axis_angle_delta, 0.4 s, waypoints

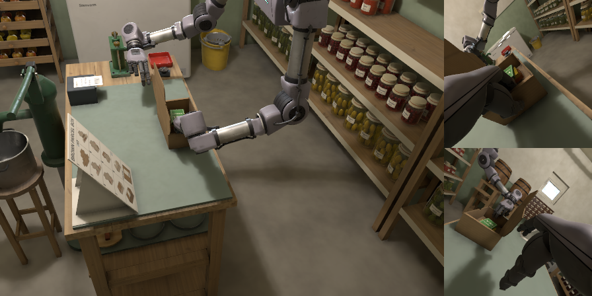R 462 -194 928, -2 47 -88, -5 88 47, 96, tips 15 -12 123, 26 106 124, 5 106 126, -11 40 66, -27 37 59. L 332 102 853, 2 -17 -98, 0 98 -17, 4, tips 16 -42 123, 22 -62 124, 5 -61 124, -12 -43 55, -28 -40 51. Base. Camera 518 1134 1726, -22 -72 -66, -97 24 6

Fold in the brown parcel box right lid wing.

right position: -0.2 -0.3 0.0; rotation: 0.53 0.78 -0.34 0.1; thumb: 0.0 0.0 0.0; index: 0.0 0.0 0.1; middle: 0.0 0.0 0.0; ring: 0.0 0.0 0.0; little: 0.0 0.0 -0.1
left position: -0.3 0.0 -1.1; rotation: 0.26 0.95 0.19 1.2; gripper: 0.0; thumb: 0.1 -1.5 -0.6; index: -0.1 0.8 -0.3; middle: 0.0 0.6 -0.2; ring: 0.0 0.0 0.0; little: 0.0 0.0 0.0
base: 0.0 0.0 0.0
